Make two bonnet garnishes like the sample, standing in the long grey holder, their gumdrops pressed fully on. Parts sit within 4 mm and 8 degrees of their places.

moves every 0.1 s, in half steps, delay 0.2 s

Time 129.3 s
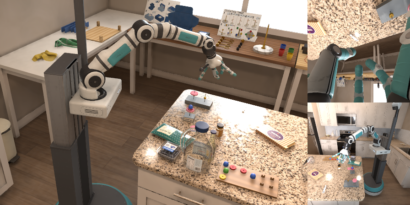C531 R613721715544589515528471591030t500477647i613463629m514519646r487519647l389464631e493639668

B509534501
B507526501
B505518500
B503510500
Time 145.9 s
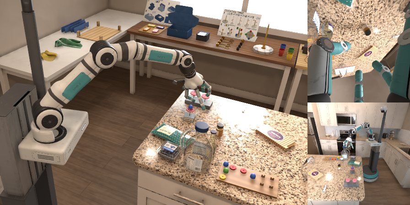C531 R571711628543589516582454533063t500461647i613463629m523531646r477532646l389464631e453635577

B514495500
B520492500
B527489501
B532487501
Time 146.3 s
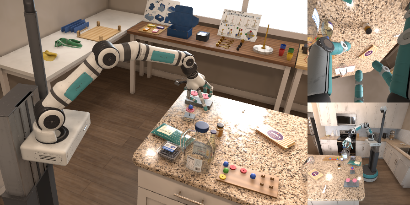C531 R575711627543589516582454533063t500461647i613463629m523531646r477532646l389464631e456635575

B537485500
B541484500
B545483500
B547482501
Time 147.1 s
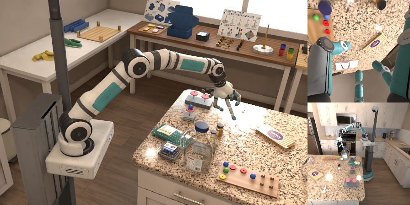C531 R608711607543589516582454533063t500461647i613463629m523531646r477532646l389464631e487635556

B547482501
B544483501
B541484500
B537485500
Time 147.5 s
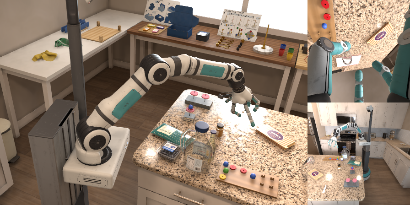C531 R627711596543589516582454533063t500461647i613463629m523531646r477532646l389464631e507634545

B532487500
B527490500
B521492500
B515494500
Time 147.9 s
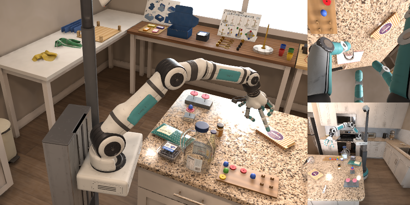C531 R642711587543589516582454533063t500461647i613463629m523531646r477532646l389464631e522634536

B508497500
hold
hold
R493514496
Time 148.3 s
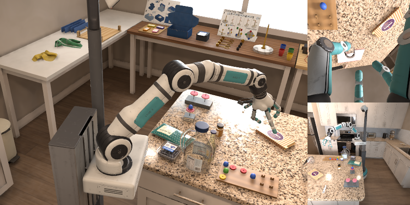C531 R647711585543589516582454533063t500461647i613463629m523531646r477532646l389464631e528634532

R492538490500498500500
R487564485498498501500
R481580483497498503500
R477592484494496509500
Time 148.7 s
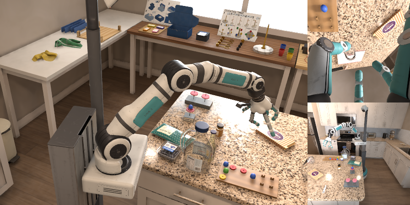C531 R645717584543589516582454534063t500461647i613463629m523531646r477532646l389464631e528634532

R475598484492496515500
R473604483491496522500
R473604483490498526500
R473600483487498530500
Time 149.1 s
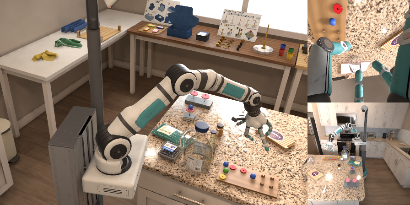C531 R640738581534593512585464538063t500461647i613463629m523531646r477532646l389464631e532639533

R473596485486498532500
R474592488489498528500
R476586488493498523500
R480578489496498518500
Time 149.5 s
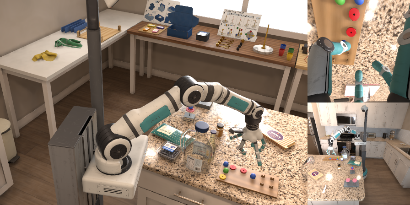C531 R635761578512599504590487542063t500461647i613463629m523531646r477532646l389464631e541653537

R483570492497498512500
R489556495
R494538499500500502500
R496518499
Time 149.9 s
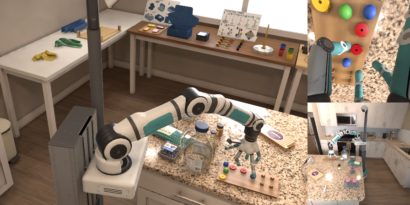C531 R631778576500600500590500544063t500461647i613463629m523531646r477532646l389464631e547667539

hold
hold
R499496498
Rt500502500m499499500r501499500
R502502492t500505500m497496500r503496500
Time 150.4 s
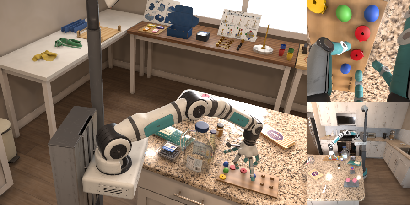C531 R630782576500600500590500544063t500461647i613463629m523531646r477532646l389464631e548671539

R505508487500500498500t500508500m495494500r505493500
R505512489t500505500m497497500r505492500
R501512494t500505500m497496500r503496500
R499512498t500502500m499499500r501499500
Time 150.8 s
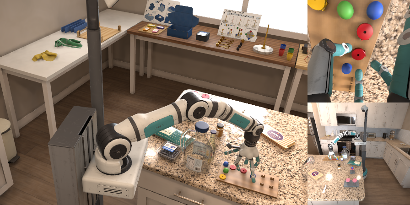C531 R632784574500600500590500544052t500466647i613463629m520528646r480528646l389464631e548672539

R496512499t500506498i499500501m497495498r502497498l499500499
R496514499t500501500i500500499m500499500r500499500l498499498
R496512499
R499506498t500505498i499500501m497496499r503496499l500500499
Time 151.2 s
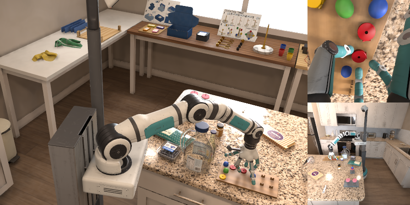C531 R632787574500600500590500544043t500471646i612463630m518525646r483524646l389464631e549674539

Rt500500501i502499498m500500501r500500501l499500499
Rt500501500i503499497m499500500r501499500
Rt500505499i501500499m497497499r503497499l499500499
R496498499t500500501i502499498m499500501r500500501l497499497
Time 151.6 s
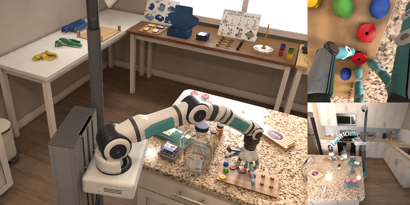C531 R632788574500600500590500544039t500473646i610464631m517523646r483522646l390464632e549676539

Rt500503501m498497501r502497501
Rt500504501i503499497m497495501r503495501
Rt500508500m495492500r505493500
Rt500511500m493491500r507491500
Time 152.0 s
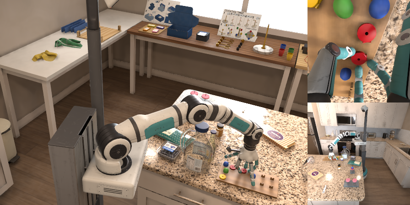C531 R632788574501600500590499544036t500475646i611464631m515522647r485521647l390464632e549675539

Rt500501499m499499499r501499499
Rt500502497i500501500m498498497r502498497l500500499
Ri498501502l502500501
Ri498501502l502501502
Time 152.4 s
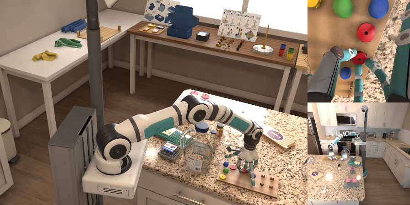C531 R632788574501600500590499544027t500479648i610464632m513518648r487517648l390464632e549675539

Ri498500501m499499499r501499499l501500501
hold
hold
Ri496501503
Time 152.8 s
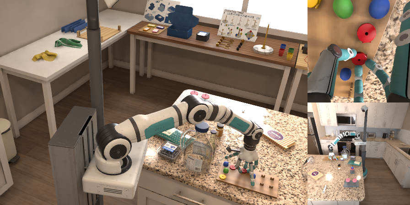C531 R632788574500600500590500544027t500479646i607465635m513518646r487517646l394465635e549675539

R499498498i495502504l501500500
hold
R499498498
Rl504502503
hold
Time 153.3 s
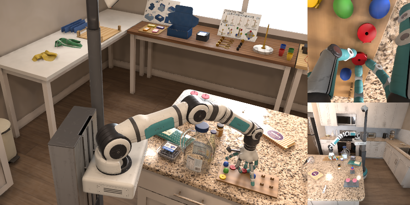C531 R632788574500600500590499544028t500479646i602467638m514518646r487517646l395465636e549676539

hold
R498480500
R500460500
R504438507501500496500
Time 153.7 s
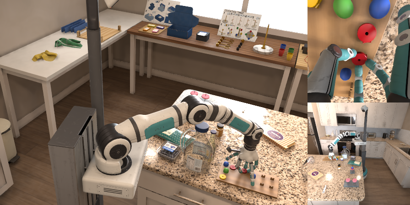C531 R632788574500600500590499544028t500479646i601467638m514518646r487517646l398467638e549676539

R508424518502498492500
R515410532505496487500
R521404542508496481500
R520402548509496479500
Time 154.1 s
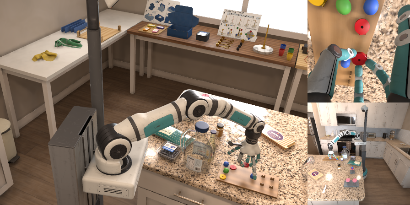C531 R634777576503600501590496544028t500479646i601467638m514518646r487518646l399467638e547668539

R517402549509496479500
R511404550509496479500
R507404551509494479500
R499404555511494480500
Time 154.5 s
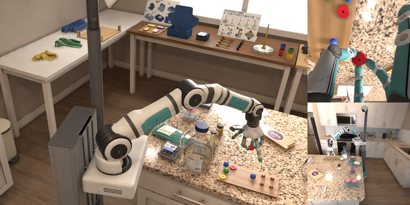C531 R639756587518598507587481546028t500479646i601467638m514518646r487518646l399467638e542657540

R493408556511494480500
R489416555511494480500
R487426548510494484500
R486446536507496487500
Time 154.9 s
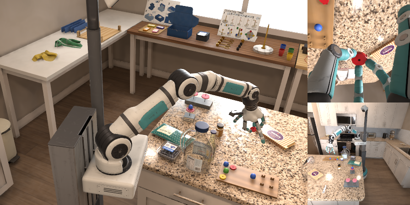C531 R640736599532594516580465548028t500479646i601467638m514518646r487518646l399467638e534647541

R489464522504498491500
R494482509503498497500
R496492501
hold
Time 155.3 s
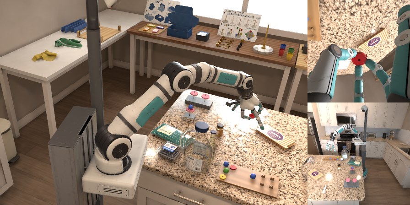C531 R638724608540589522575454548028t500479646i601467638m514518646r487518646l399467638e529640542

hold
hold
B495501500
B486503500
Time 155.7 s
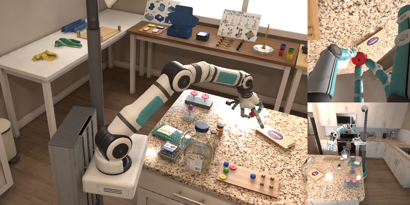C531 R638723608540589522575454548028t500479646i601467638m514518646r487518646l399467638e529640542

B475506499
B465508499
B456510500
B449512500
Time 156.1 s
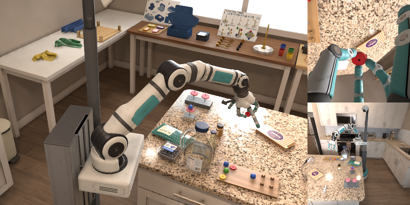C531 R631723611540589522575454548028t500479646i601467638m514518646r487518646l399467638e523640544

B443513499
B438514499
B436515499
B435515499
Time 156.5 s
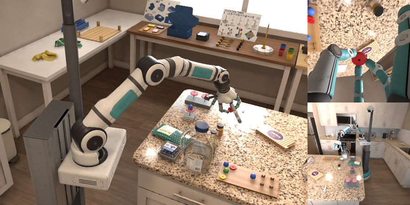C531 R609723620540589522575454548028t500479646i601467638m514518646r487518646l399467638e503640552

B436515499
B438515500
B442514500
B447512499
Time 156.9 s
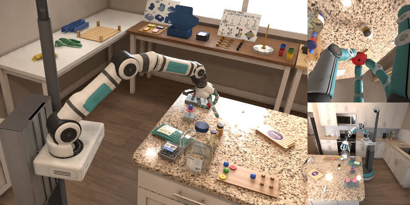C531 R582723630540589522575454548028t500479646i601467638m514518646r487518646l399467638e476640563

B455510499
B463508499
B472506500
B482504500
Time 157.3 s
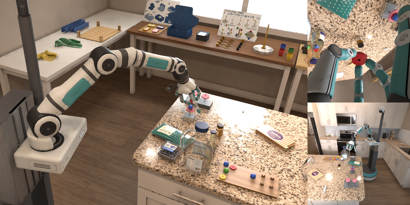C531 R561723639541589522575454548028t500479646i601467638m514518646r487518646l399467638e454640572

hold
B500504500
B503511500
B505520499
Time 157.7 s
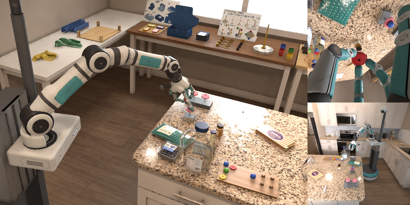C531 R555723641541589522575454548028t500479646i601467638m514518646r487518646l399467638e446640575

B506529499
B508536499
B509543499
R498498498 B511549499
